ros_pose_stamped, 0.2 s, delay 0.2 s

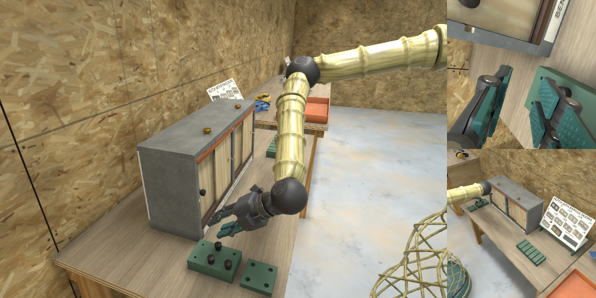R 809 93 133, 76 -18 -62, -61 13 -78, 32. Base. Camera 703 652 632, 15 -90 -42, -99 -16 -1
pose: {position: {x: 0.8093, y: 0.0930, z: 0.1334}, orientation: {x: -0.564, y: 0.702, z: -0.344, w: 0.267}}
gripper: {position: 0.0321}
base: {forward: 0.0000, left: 0.0000, turn_left: 0.000}

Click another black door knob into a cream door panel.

pose: {position: {x: 0.7985, y: 0.1154, z: 0.1262}, orientation: {x: -0.598, y: 0.746, z: -0.233, w: 0.180}}
